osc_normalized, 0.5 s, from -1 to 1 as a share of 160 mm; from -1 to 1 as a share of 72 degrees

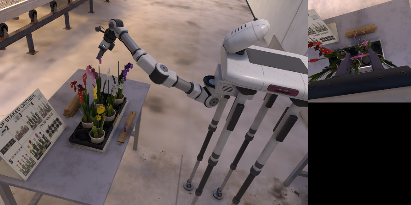R 934 -33 432, 42 0 -91, 0 -100 0, 43. Base. Camera 448 1187 1107, 8 -79 -61, -97 -19 13

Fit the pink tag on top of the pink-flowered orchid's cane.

[0.033, 0.008, -0.172, 0.002, -0.005, 0.000, 0.32, 0.000, 0.000, 0.000]
